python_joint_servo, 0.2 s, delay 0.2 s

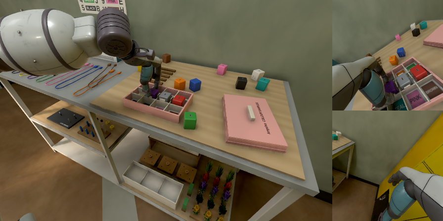R joints 43 98 18 109 93 -76 22, 635 -538 248, 0 0 -100, 100 0 0, 119, tips 21 -14 152, 30 130 154, 6 130 155. L joints 118 90 -71 133 63 -76 60, 605 428 74, 4 1 -100, -97 -26 -4, 24, tips 22 -27 153, 23 -89 155, 9 -54 88. Torso joints 269. Base. Head 40 39. Camera 247 55 378, 59 50 -63, 64 -77 0
right.servo_j([0.757, 1.711, 0.313, 1.896, 1.617, -1.324, 0.376])
right.gripper.move(0.119)
right.move_thumb(0.021, -0.014, 0.152)
right.move_index(0.030, 0.130, 0.154)
right.move_middle(0.006, 0.130, 0.155)
left.servo_j([2.056, 1.573, -1.245, 2.321, 1.099, -1.334, 1.048])
left.gripper.move(0.024)
left.move_thumb(0.022, -0.027, 0.153)
left.move_index(0.023, -0.089, 0.155)
left.move_middle(0.009, -0.054, 0.088)
torso.move(0.269)
base.move(0.000, 0.000, 0.000)
head.move(0.699, 0.681)

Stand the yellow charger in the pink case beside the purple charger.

left.servo_j([2.059, 1.572, -1.240, 2.320, 1.105, -1.339, 1.045])
left.gripper.move(0.025)
left.move_thumb(0.022, -0.026, 0.153)
left.move_index(0.022, -0.090, 0.155)
left.move_middle(0.008, -0.054, 0.092)
head.move(0.696, 0.682)
